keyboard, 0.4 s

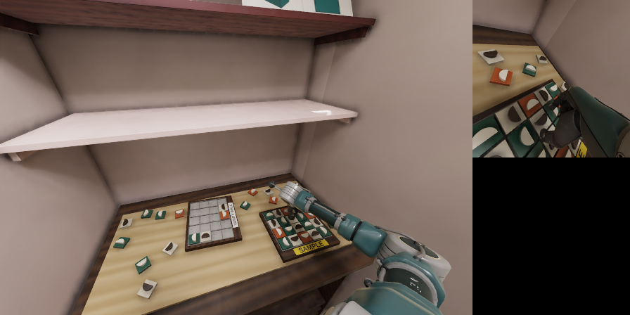R 276 613 531, 0 100 -2, 76 1 65, 26, tips 15 18 124, 15 75 125, 6 43 74, -10 40 66, -21 39 60. Base. Camera 692, 0 49 87, 100 0 0

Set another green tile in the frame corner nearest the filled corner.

> d96 f1 s7 e16
